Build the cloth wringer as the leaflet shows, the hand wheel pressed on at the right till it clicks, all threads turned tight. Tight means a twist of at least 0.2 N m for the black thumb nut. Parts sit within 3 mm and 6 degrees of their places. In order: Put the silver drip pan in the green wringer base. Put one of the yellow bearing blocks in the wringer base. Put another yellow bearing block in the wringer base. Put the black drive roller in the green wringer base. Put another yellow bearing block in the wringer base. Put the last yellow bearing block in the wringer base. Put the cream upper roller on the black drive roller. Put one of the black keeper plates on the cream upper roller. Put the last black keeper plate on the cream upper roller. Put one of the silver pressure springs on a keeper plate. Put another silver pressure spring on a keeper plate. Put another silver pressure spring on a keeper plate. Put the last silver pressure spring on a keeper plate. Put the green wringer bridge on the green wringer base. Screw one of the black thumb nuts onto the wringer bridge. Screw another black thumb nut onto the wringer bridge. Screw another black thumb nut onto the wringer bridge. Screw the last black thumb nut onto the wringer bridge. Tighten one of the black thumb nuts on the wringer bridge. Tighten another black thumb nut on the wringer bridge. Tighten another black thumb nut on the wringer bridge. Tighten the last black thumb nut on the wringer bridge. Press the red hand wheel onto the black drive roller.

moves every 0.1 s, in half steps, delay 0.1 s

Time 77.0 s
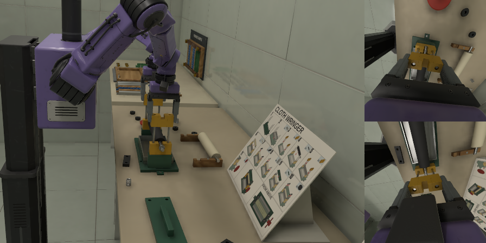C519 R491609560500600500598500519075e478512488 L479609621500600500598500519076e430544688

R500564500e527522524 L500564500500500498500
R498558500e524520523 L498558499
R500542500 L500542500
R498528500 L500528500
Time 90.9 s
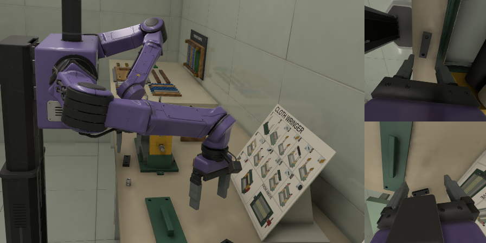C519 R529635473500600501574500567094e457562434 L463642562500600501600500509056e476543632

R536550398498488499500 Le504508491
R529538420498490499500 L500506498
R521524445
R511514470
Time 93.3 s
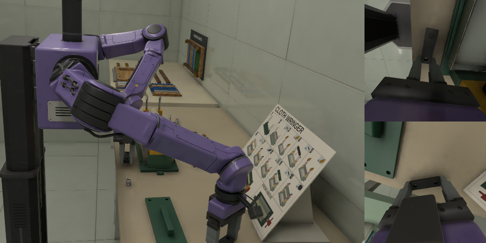C519 R537649452500600500568500573075e462560436 L463648561500600500600500509023e478547628

R468424576498512500500 L524402562500454500500
R461428597498516500500 L532396576500442502500
R455428607500518500500 L534394584500436502500e428428605
R452428611500518502500 L535394588500432502500e417436604
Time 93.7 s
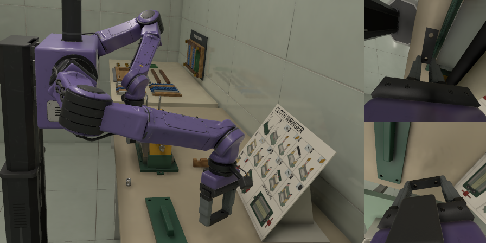C519 R532636465500600500573500568075e456563434 L467632571500600499594500535023e471535641

R451428614500518502500 L535394588500432502500e407444598
R451428614500520502500 L537394590502432501500e401450589
R451430614500520502500 L537394590502432501500e398458578
R451430614502520501500 L537394590502432501500e398464569
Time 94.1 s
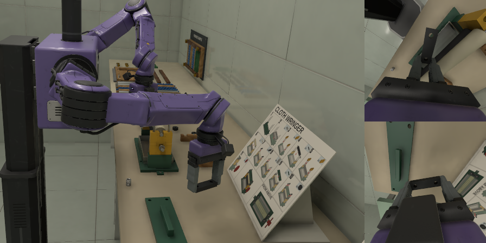C519 R524624484500600499580500560075e456560434 L473614586500600499573500568023e456525659

R449428614502518501500e532430527 L537396588502430501500e402470560
R449428614502518501500e537422538 L537408590502430501500
R449430614500518502500e537412546 L538424591502428501500
R451430616500520502500e537406557 L539456595500428500500
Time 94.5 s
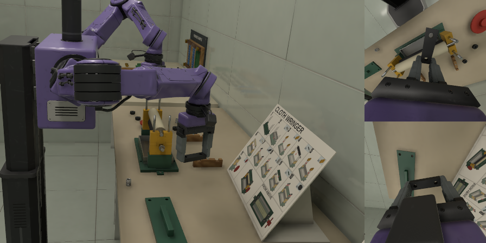C519 R516612503500600500586500551075e461549438 L479597600500600500541500591023e440520669

R451430616500520502500 L541486597500426500500
R451434616500520502500 L538516593502430500500
R450442618502520501500 L534534584502436501500
R448456621502520501500 L527536563502452501500
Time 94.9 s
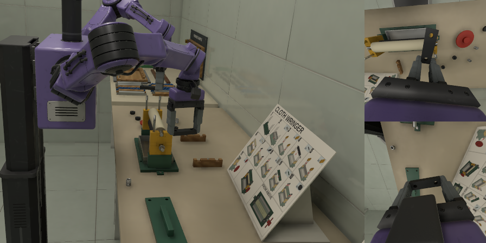C519 R508601522500600499591500540075e467533448 L486595616500600499501501600023e430521675

R448470621502520501500e528426594 L517530543502466500500
R447490623502520501500e533436603 L510518524502482500500
R445506625502520501500e534448609
R449516616502518501500e530458610 L501504504500496500500
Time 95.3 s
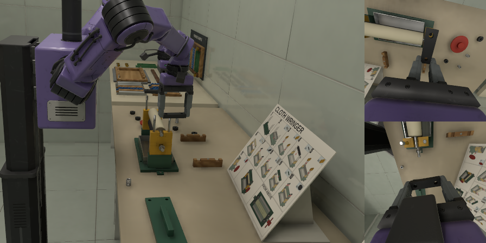C519 R500596541500600499596500529075e472519464 L489599623500600500482500598023e429523677

R455520605502516501500e524468601
R465516579502514501500e516478577 L500500500
R475512554e510488553
R487506530502506500500e506494530
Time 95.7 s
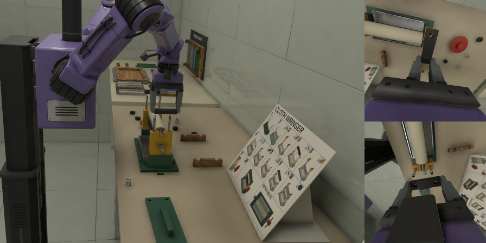C519 R493599558500600499598500521075e476512481 L489600623500600500481500598023e429523677

R493504514
hold
hold
hold
hold
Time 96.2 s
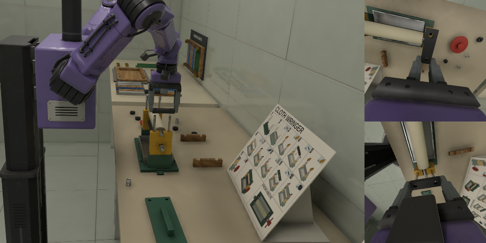C519 R492600560500600500598500519075e476512485 L489600623500600500481500598023e429523677

hold
R500506498 L500506498
R499510496 L500510498
R499516496 L500516498e506510507
R499516496 L500518500500500498500
R498514499 L500518500
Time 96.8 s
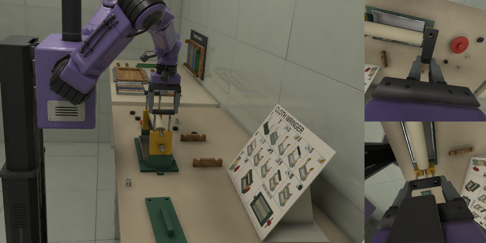C519 R492601560500600500598500519075e477512485 L489601623500600500481500598023e429523677

R500510498 L500514500
R500506500
hold
R500502500
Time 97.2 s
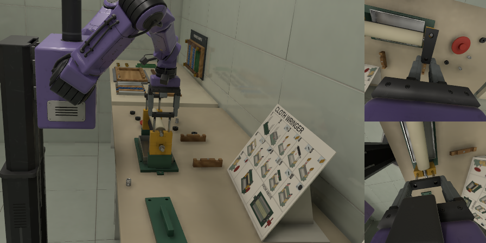C519 R491603560500600500598500519075e477512485 L489604623500600500481500598023e430525678

hold
hold
R498504500 L498506500
R498510500 L498510500
R500518500 L498518500
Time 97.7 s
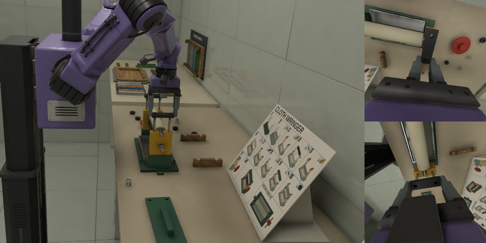C519 R491603560500600500598500519075e478512485 L489604623500600500481500598023e430525678

R500520498 L500520500
R500520498 L500520500
R500516500 L500516500
hold
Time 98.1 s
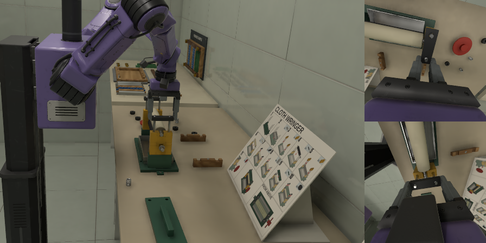C519 R491607560500600500598500519075e479513486 L489607623500600500481500598023e431525678

hold
R500508500500498502500
hold
hold
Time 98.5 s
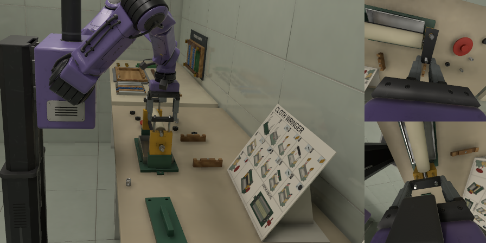C519 R491607560500600500598500519075e479513487 L488608623501600500481500598023e432526678

hold
hold
hold
R500498498
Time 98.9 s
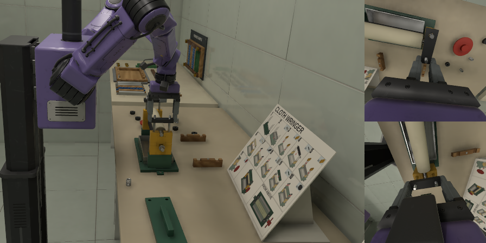C519 R491608560500600500598500520075e479514486 L488608623500600500481500598023e432526678

hold
hold
hold
R500504498 L500504500
R500510498 L500510500
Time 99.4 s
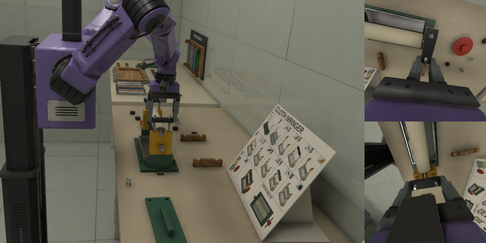C519 R491608560500600501598500519075e479513486 L489608623500600500481500598023e432526678

R500522498 L500522500
R500532500 L500532500
R500538500 L500536498
R500538500 L500536498e516516504
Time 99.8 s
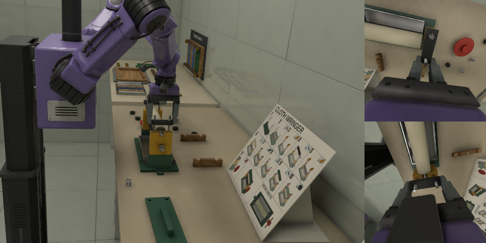C519 R491611560500600501598500519075e480514487 L489611623500600500481500598023e433526678

R500530500 L500530498
R500520500 L500522500
R500512498
hold
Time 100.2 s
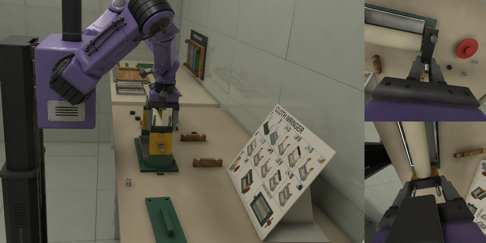C519 R491616560500600500598500520075e482515490 L489617623500600500481500598023e435529679

hold
L500504500
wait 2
R500500500500500500514 L500504500500500500514
hold
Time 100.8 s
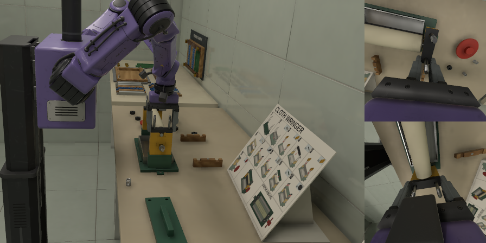C519 R491617560500600501598500519075e482516490 L489617623500600500481500598023e435529679

hold
hold
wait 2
R500474500e495498487 L500472500
R500446500e483490475 L500444500
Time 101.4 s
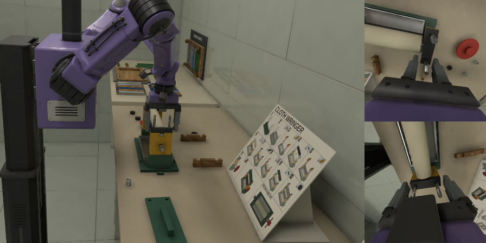C519 R491617560500600501598500519089e482515490 L489618623500600500481500598037e436529679

R502412500e470482464 L500410502
R504396501500498500497e464478466 L499394504500500502500
R516402504498492499500e472482480 L498404517499500504500
R532422510495484495495 L496430534498502509503
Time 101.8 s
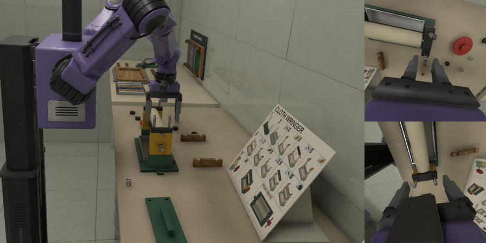C519 R492605560500600501598500519086e478513485 L489605623500600500481500598037e430525679

R554458519494472491500 L496472557497500513500
R575492528491464488493 L495510576497500519504
R593526534490454484500 L493546593495500522500
R607550539487448483494e556544558 L491568601496500526500e496552534
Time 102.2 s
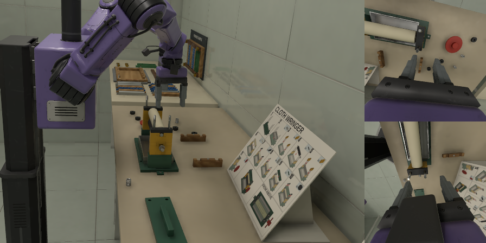C519 R499596562504600498595497532074e478512487 L488598631494600498481501598042e425526681

R616564541487444481500e562556558 L490580608496500526500e500558533
R618568540489444480493 L489584610496500526505
R620570541488442478500 L489586610496500526500
R618568542488442478493 L489586610496500526500
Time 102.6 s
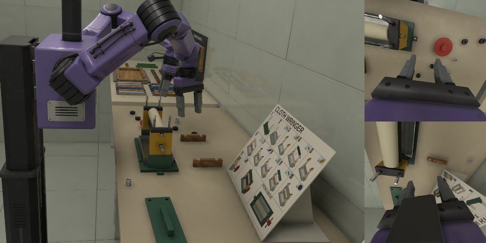C519 R517604569515599494580492560061e488521496 L487610649480598495481501598047e424535687

R618568542488442478500e546574550 L489584610496500526500e523542511
R619568544488442478494e543580547 L490584612496500526500e531542507
R619570544488442478500 L490584612496502526500e538542503
R619570546488442478500 L489582610498502525500
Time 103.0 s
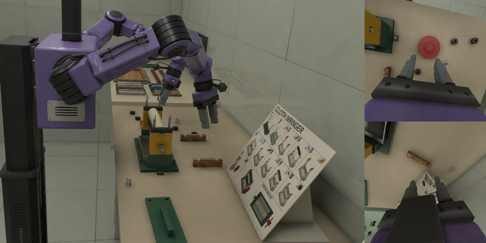C519 R537616576528596494554490583048e496532505 L485624667465593492481501598047e428542689

R617570546490442478500 L491576601497502521500
R617568546490442478500 L491566587499500519500
R617568544490442478500 L494548566500500515500
R615566545488442478500e507600552 L497532544501500510500
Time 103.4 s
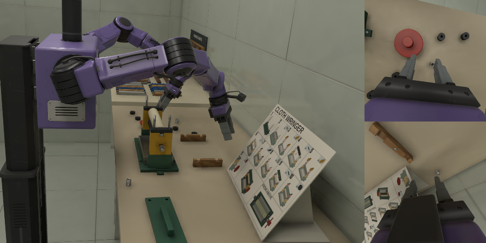C519 R557627583539592499523492597048e501547514 L483637685453587490481501598047e436549688

R606560541491446480500e501596553 L500518525
R590552537491454482500e493590551
R569538528494466485500
R547524521497476488500
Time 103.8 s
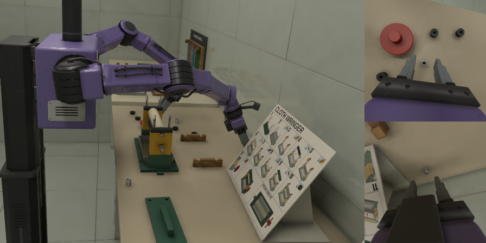C519 R575638590548588506492497600048e501563523 L483641690449585490481500598047e440551686

R526512512
R512506505
hold
hold
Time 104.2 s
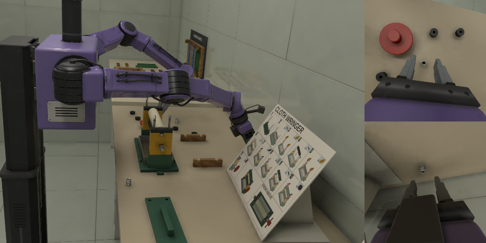C519 R581641593551586510482500598048e499569528 L483641691449585490481500598047e440552686

hold
hold
R500510500 L498510499
R500522500500498500500 L498522499
R500540498 L498540499
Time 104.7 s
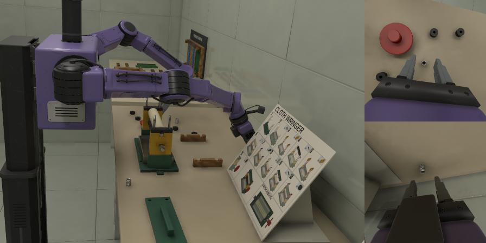C519 R581641593551585510481499598048e499570528 L483642690449585490481500598047e440552686

R500552498 L500550500
R500550498 L500548500
R498538500500500500460 L500536500500500498460
R500520500500500498460 L500520500500500498460
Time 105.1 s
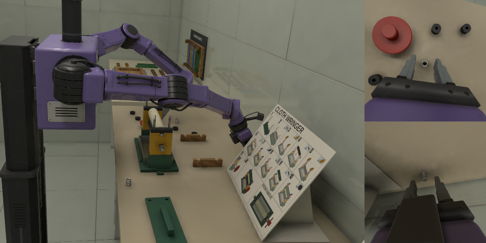C519 R581649593551585511480500598048e498574529 L483649690448585490481500598047e442555686

R500508500500500498470 L500508500500500498460
L500502500500500500484
R498502500 L500500500
R500492500 L500490500
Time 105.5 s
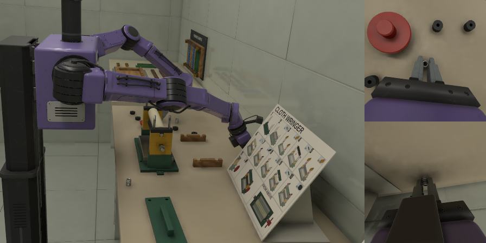C519 R581651593552585510481500598015e498576530 L483651690449585490481500598016e443556686

R498478499 L500474498e485492508
R488452495500506500500e514458476 L499450488
R474432488500516500500e518438466 L495428472
R449418478500530502500 L490416447
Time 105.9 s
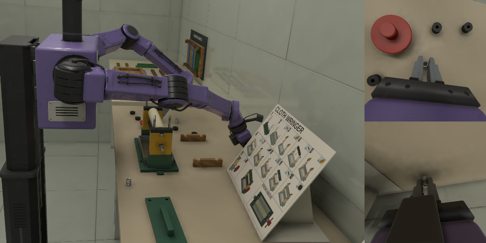C519 R581648593552585510481500598015e499573529 L483648690449585490481500598016e441555686

R425414466500542502500 L486408423
R404416456499554502500 L484406405
R393416451498560500500e489390474 L481406395
R388416448498564500500 L480406391
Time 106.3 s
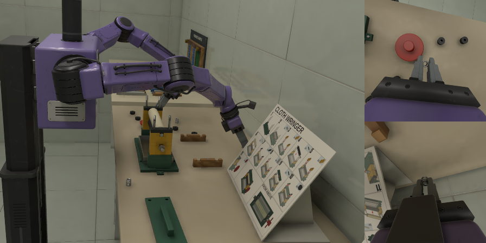C519 R570635588553585500502499600015e501557522 L481633679449586490481500598016e435546687

R386416449498564500500 L480406390e482448486
R386416449499564502500 L482406389
R384418449497566503500 L482406389
R384416451497566503500e450410505 L481408387
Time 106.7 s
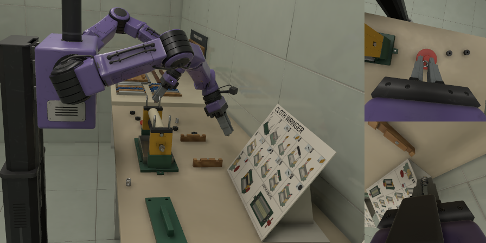C519 R551621580549585482537498593015e497539519 L478618661449586490481500598016e431537685

R382418452497566503500e445414504 L479412386
R380422450499566502500e441416503 L478424382
R376430451499566502500e435418504 L479440379
R372442450499568502500e431426505 L480460381
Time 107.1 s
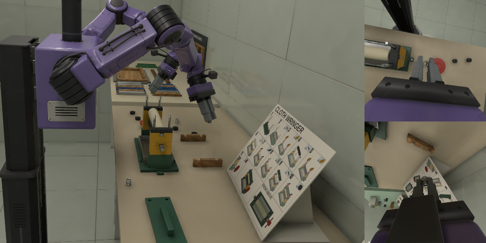C519 R532607572539585465568499573015e488524519 L475603642449586491481500598016e431527679

R370456451499570502500e431434505 L482476391
R375472454499568502500e437446504 L486486415
R386484459499562502500e445456504 L491492440
R412492469499548502500e459470502 L495498466
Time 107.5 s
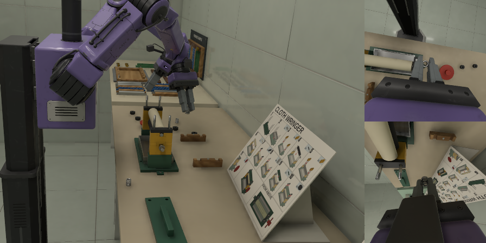C519 R511599564523586454591499542015e477512519 L472598624449585491481500598016e435521673

R439496479499534502500e474480503
R466498490499520502500e486492502 L500502494
R484500496e494498501
Re500500502
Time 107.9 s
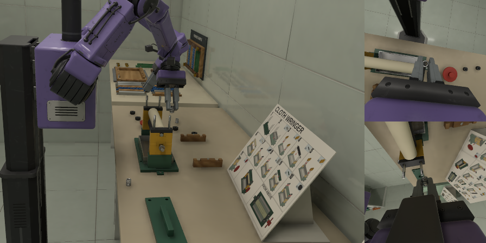C519 R499598560511585449598500521015e471508519 L471597620449585490481500598016e436520671

hold
hold
hold
hold
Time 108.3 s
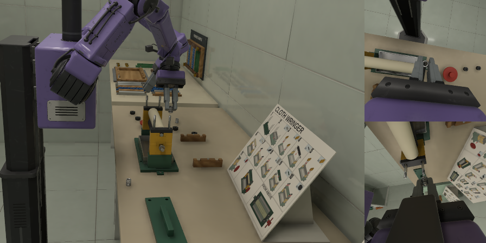C519 R498598560510585449598500519015e471508519 L471598620449585490481500598016e436520671

hold
R500506498 L500506500
R500512498 L500512500
R499518496 L500518500
R500520498 L502520500
R500518498 L502518500
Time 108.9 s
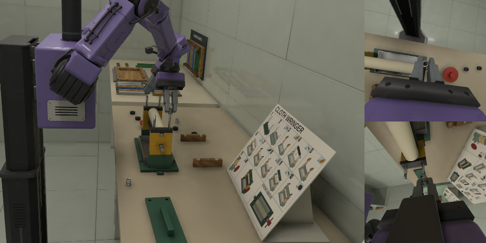C519 R498600559510585449598500519015e472508520 L471600620449585490481500598016e437520671

R500514500500500498500 L500514500
R500508500
R500504500
hold
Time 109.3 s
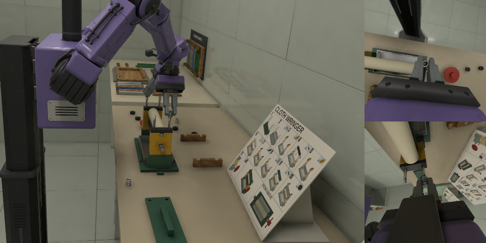C519 R498602560510585449598500519015e472509521 L472602620449585490481500598016e438521672

L500500500
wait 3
R500506500 L500504500
R500512500 L500510500
R500518500 L502518500
R500520500 L502522500e508514506
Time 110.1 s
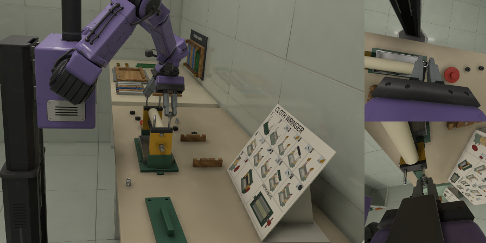C519 R498603559510585449598500519015e473509521 L472602620449585490481500598016e438522672

R500518500 L502520500
R500516500 L500516500
hold
hold
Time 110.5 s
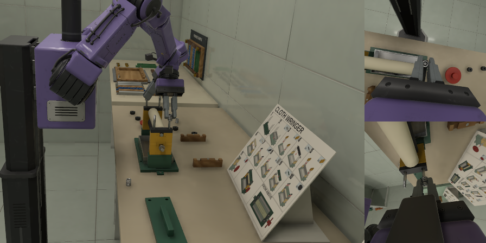C519 R498605559511585448598499519015e473510522 L472606620449585490481500598016e440523672

hold
hold
hold
hold
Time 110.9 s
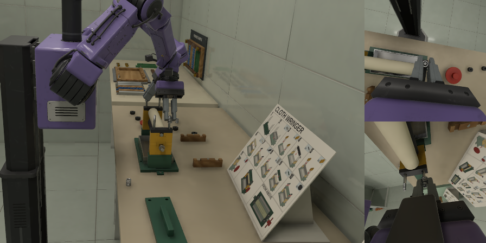C519 R498607559510585448598500519015e474511522 L472607620449585490481500598016e440524672

hold
hold
hold
hold
R502506501 L500506498
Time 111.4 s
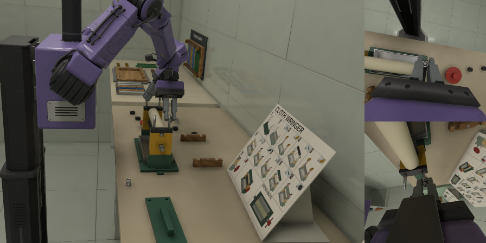C519 R498607559510585449598500519015e474511522 L472606620449585490481500598016e440524672

R502514501 L500514498
R502524501 L500524500
R502530501 L500530500
R502528501 L500530502
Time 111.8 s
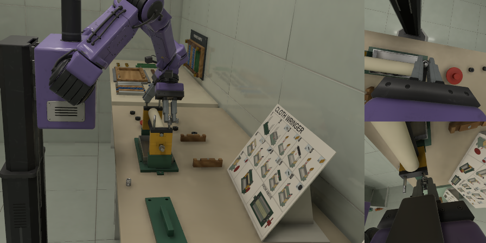C519 R498609559510585448598500519015e474512523 L472609620449585490481500598016e441524672

R502522501 L502522500
R502514500 L502514501
hold
hold
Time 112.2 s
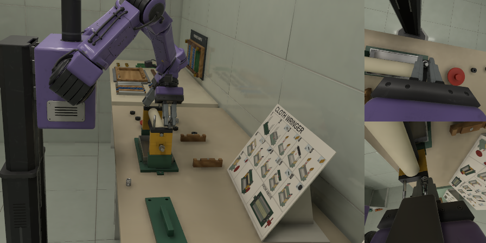C519 R498612559510585448598500519015e475513525 L472612620449585490481500598016e443526672

hold
R502506501500500500514 L502502500500500500514
hold
hold
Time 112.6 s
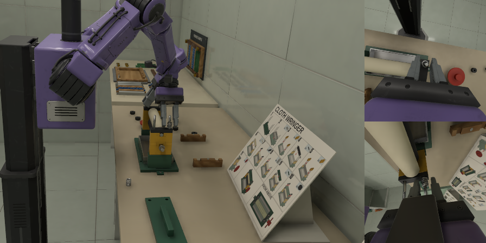C519 R498613560510585448598500519029e476513525 L472613620449585490481500598030e443526672

hold
hold
R498500499
hold
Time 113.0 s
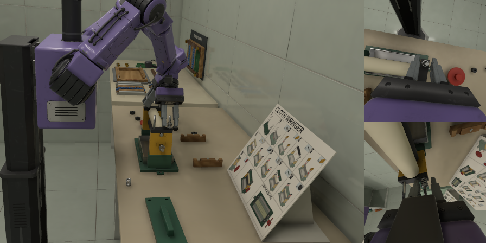C519 R498613560511585448598500519029e476513525 L472613620449585490481500598030e443526672

hold
hold
hold
hold
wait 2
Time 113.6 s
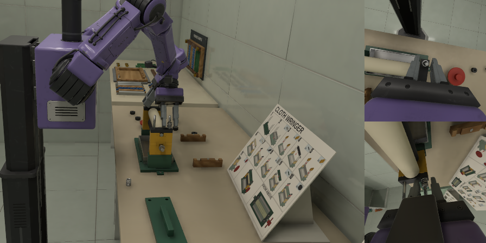C519 R498613560511585448598500519029e476513525 L472613620449585490481500598030e443526672

hold
R500500498
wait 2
R500500500
hold
R499498502 L500498502
R498486509e501498496 L509484502
R496468516 L518466506
R487446516 L534442518e488484495
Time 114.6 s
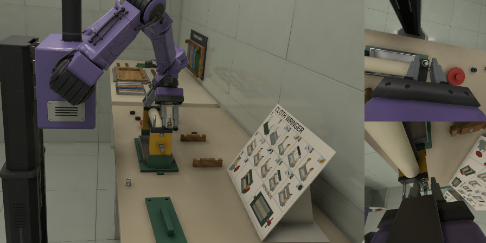C519 R498612560511585448598500519029e476513525 L472612620449585490481500598030e443526672

R477428508 L544424534e484482496
R460422479 L548418558
R445428448500502500500 L546426581500500500503
R439450423 L543452596
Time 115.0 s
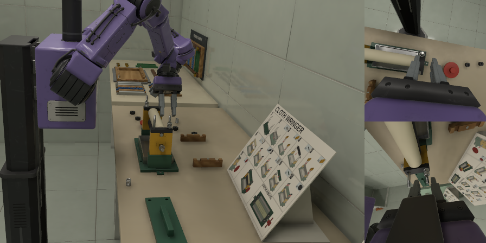C519 R495602561511585449598499520029e471508522 L479601625449585490481501598030e440523671

R439472415500504500505e465464418 L539480604500500500503e490512517
R444506417e495488425 L539516604e504528522
R448538427499504502506e518504440 L539546604500500502505e514542523
R454574435e534518471 L539572604e524552523
